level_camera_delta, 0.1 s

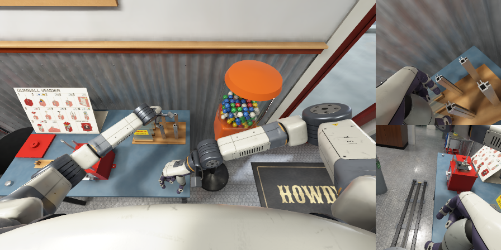R -63 606 121, -14 89 -44, -96 -2 28, 28, tips 15 17 125, 15 76 126, 7 43 74, -10 40 66, -21 39 60. L -156 676 480, 0 100 0, -1 0 -100, 27, tips 15 -17 124, 15 -76 125, 7 -44 74, -10 -40 66, -21 -39 59. Base. Head 0 56. Camera 865, 0 83 56, 100 0 0

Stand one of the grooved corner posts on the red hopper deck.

R500500500500500500499t500500500i500500500m500500500r500500500l500500499 L500503500500500500501t500500500m500501500r500500500l500500501 B500500500 E500500
